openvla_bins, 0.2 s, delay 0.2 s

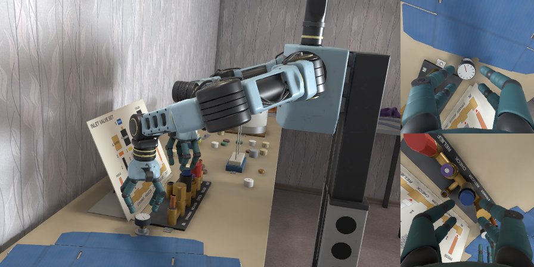R -57 92 1199, -7 97 25, 60 24 -76, 42, tips 18 -29 131, 19 29 131, -19 28 131, -19 -29 131. L -157 193 1050, -7 96 25, -96 1 -30, 42, tips 19 29 131, 19 -29 131, -19 -29 131, -19 29 131. Base. Camera 1348, 7 -96 -25

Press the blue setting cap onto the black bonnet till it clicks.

128 128 128 128 128 128 94 128 128 128 128 128 128 128 128 128 128 128 128 128 128 128 128 128 128 97 128 128 128 128 128 128 128 128 128 128 128 128 128 128 128
